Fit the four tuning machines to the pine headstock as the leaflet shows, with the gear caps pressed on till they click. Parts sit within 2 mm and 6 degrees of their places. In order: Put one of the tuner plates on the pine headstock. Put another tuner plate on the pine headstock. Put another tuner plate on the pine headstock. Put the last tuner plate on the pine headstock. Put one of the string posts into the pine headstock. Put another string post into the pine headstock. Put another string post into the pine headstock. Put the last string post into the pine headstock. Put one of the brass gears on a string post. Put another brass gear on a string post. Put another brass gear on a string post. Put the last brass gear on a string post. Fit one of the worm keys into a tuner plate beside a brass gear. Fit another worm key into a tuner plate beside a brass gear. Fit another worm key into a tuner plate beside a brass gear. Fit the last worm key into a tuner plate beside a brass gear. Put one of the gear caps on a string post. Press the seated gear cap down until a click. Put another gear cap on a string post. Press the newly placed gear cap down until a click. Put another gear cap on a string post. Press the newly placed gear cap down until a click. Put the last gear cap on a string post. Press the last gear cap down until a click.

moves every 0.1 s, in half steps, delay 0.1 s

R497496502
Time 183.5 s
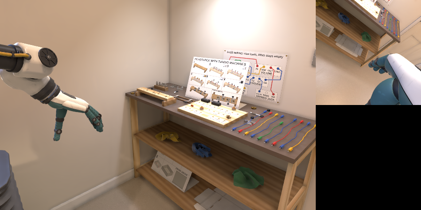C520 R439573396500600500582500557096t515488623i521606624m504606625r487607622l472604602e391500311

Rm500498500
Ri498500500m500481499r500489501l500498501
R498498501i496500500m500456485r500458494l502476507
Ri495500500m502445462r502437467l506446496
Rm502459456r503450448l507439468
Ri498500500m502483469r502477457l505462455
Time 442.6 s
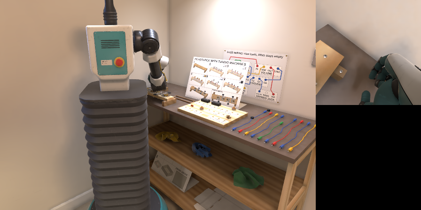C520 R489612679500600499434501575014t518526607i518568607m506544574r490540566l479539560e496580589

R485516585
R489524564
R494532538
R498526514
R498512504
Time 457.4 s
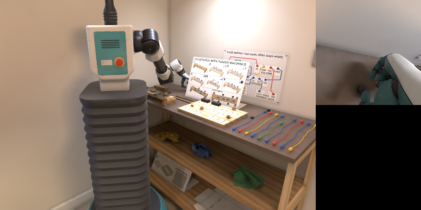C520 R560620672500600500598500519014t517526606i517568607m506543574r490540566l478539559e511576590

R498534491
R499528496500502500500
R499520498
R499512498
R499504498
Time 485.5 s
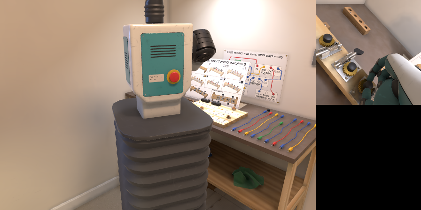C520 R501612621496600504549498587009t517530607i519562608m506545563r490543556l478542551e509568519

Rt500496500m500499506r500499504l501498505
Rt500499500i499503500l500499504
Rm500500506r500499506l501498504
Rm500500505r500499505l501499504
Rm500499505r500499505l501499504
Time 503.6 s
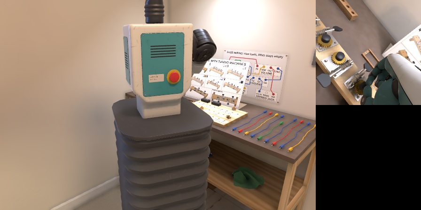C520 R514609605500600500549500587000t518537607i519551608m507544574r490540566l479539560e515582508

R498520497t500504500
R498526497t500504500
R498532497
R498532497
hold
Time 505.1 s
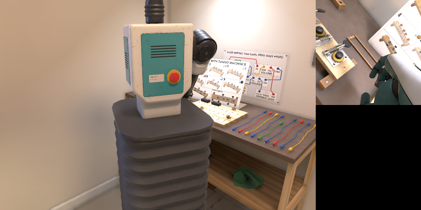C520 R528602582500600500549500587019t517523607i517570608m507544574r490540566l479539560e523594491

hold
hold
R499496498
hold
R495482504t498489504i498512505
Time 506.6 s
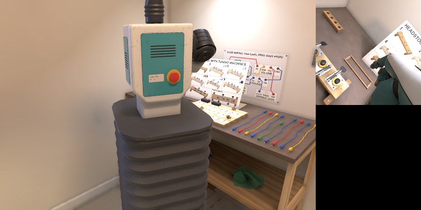C520 R517570594500600499549501587071t515488623i515605624m507544574r490540566l479539560e510573514

hold
hold
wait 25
R498488497t500511502i500488502
R498480497t500516500i500483498
R498480497t500514499i500485497
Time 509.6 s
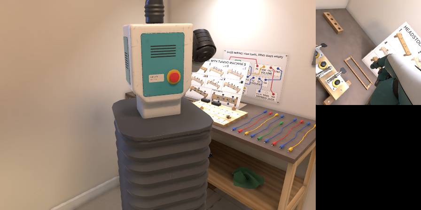C520 R517569594500600500549500587062t515494624i515598625m507544574r490540566l479539560e509573515

Rt500510494i500487487
Rt500510488i501488485
Rt500510485i501490488
Rt501511488i501491495
Rt501510494i500496499
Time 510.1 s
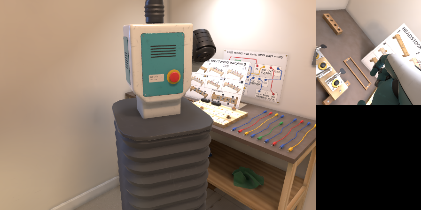C520 R517567594500600500549500587030t516514611i516576608m507544574r490540566l479539560e509572515

Rt500503498i500499499r500500499l500500499 B500500502
Rt500504499i500497500r499500500 B500500510
B500500523
B500500538
Rt501502500 B500500552
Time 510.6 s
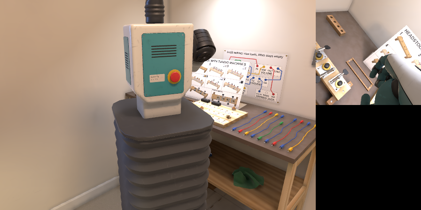C520 R511567595500600500545500589019t516522606i517570608m507544574r490540566l479539559e505572516

Rt500501500i500498499r501500500 B500500563
Rt500499500i500500499 B500500572
Rt500501500 B500500576
Ri500501500 B500500577
Rl500500501 B500500575
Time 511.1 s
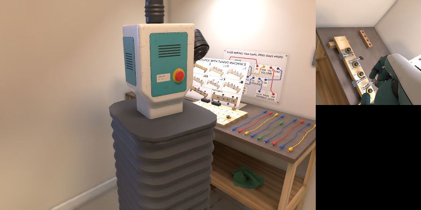C520 R474567594500600500522500597018t516524607i517569607m507544574r490540566l479539559e487572516

B500500570
B500500562
B500500552
B500500537
B500500522
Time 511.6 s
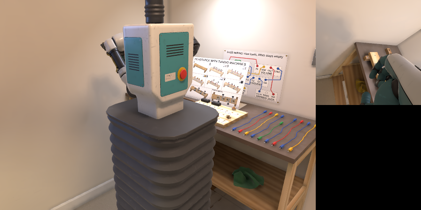C520 R441567585500600500500500600017t517525607i517569607m507544574r491540566l478539560e472572512

hold
hold
hold
hold
hold
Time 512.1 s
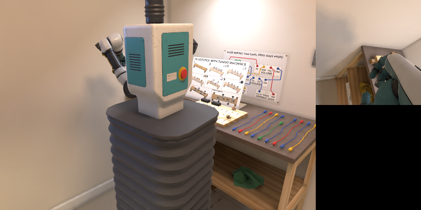C520 R438567584500600500498500600017t517525607i517569607m507544574r491540566l478539560e471572512

R521508511500494500500
R545520528500488500500
R570534547500482500500
R579538555500478500500
R587544559500476500500
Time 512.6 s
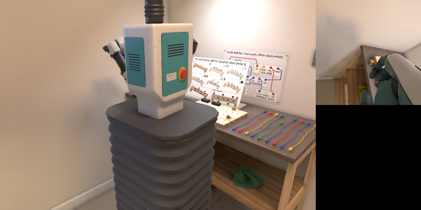C520 R450574593500600499486501599017t517525607i517569607m507544574r491540566l478539560e486579521

R586542557501476502500
R584542556501476502500
R584542556501476502500
R584542556500476500500
R583542557501478502500
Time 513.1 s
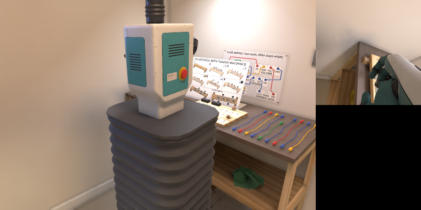C520 R472586608500600499465501594017t517525607i517569607m507544574r491540566l478539560e522581534

R583542557501478502500
R587544559501476502500
R587542559501476502500
R584542559501478502500
R584544559501478502500
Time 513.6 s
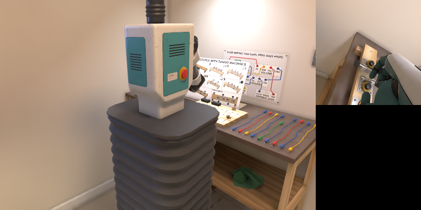C520 R493597623500600499447500585017t517525607i517569607m507544574r491540566l478539560e551569540

R581542558502478499500
R570534550502480499500
R551524536501486502500
R529512518501492502500
hold
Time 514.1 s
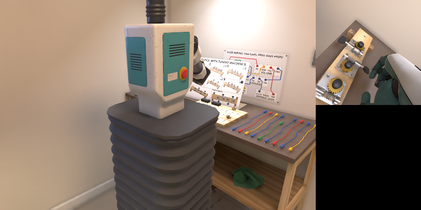C520 R509606635499600499435500576017t517525607i517569607m507544574r491540566l478539560e556562543

R500496497
hold
hold
R480512513
R463526524502500499500
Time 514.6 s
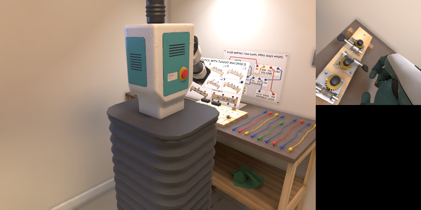C520 R508607636500600500435500576017t517525607i517569607m507544574r491540566l478539560e553563543

R464530518
R484520505
R499510496
R504504492
R504502492
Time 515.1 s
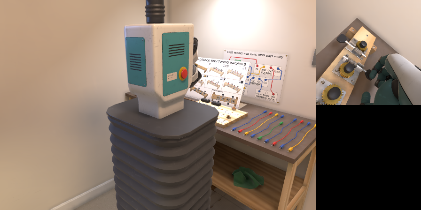C520 R504612638500600500435500576017t517525607i517569607m507544574r491540566l478539560e545566544

hold
R499498498
R499496498
R500486497
R503476495
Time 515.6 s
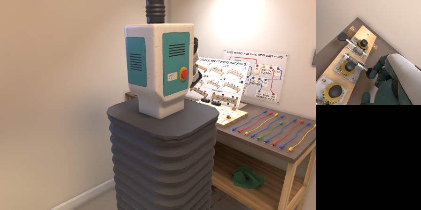C520 R504612638500600500435500576017t517525607i517569607m507544574r491540566l478539560e545566544

R520464484
R533460474
R527470476
R510484487
hold
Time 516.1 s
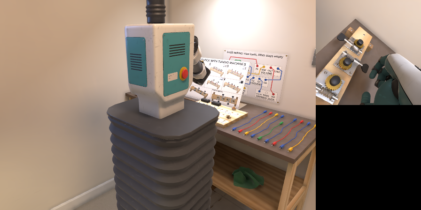C520 R509606634500600501435499576017t517525607i517569607m507544574r491540566l478539560e556562542

hold
R499498498
hold
R502492496t500494500i499506500
R505468496t499486507i498516511
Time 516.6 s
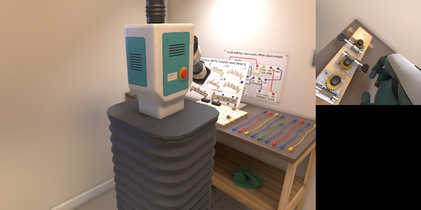C520 R509606634500600500435500576019t517524607i517571607m507544574r491540566l478539560e556562542

R510442497t499481515i498526518
R520418497t499473516i499528513
R529408495t500476509
R531416494t500485501i501508499
R525434493t500494499
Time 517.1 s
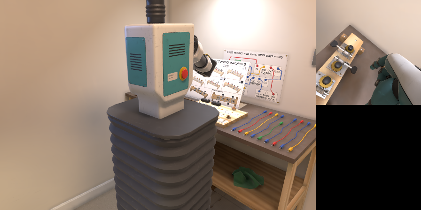C520 R514588634500600501435499576069t516490624i515604624m507544574r491540566l478539560e566549545

R513462494t499498499
R503484498
hold
hold
hold
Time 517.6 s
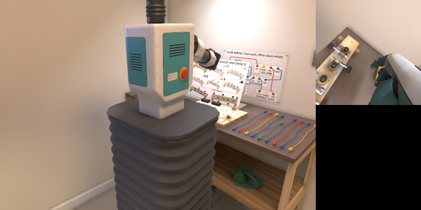C520 R516583634500600501435500576072t515488623i515605623m507544574r491540566l478539560e569544545

R499496496
hold
hold
hold
hold
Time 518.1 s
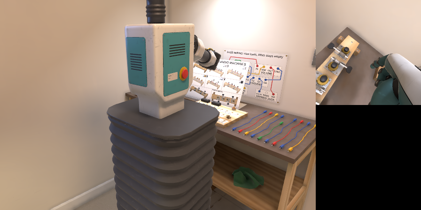C520 R516583634500600501435500576072t515488623i515605623m507544574r491540566l478539560e569544545

hold
hold
